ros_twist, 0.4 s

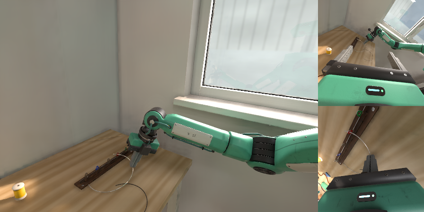R 708 -300 29, 30 22 -93, -50 -79 -35, 1. L 688 131 262, 5 -99 -15, -93 -10 34, 110. Camera 337 89 435, 54 -79 -30, -82 -58 5

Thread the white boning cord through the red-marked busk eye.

right_twist: {linear: {x: 0.064, y: -0.010, z: -0.010}, angular: {x: -0.32, y: -0.06, z: 0.56}}
right_gripper: {position: 0.000}
left_twist: {linear: {x: 0.000, y: 0.000, z: 0.000}, angular: {x: 0.00, y: 0.00, z: 0.00}}
left_gripper: {position: 0.110}
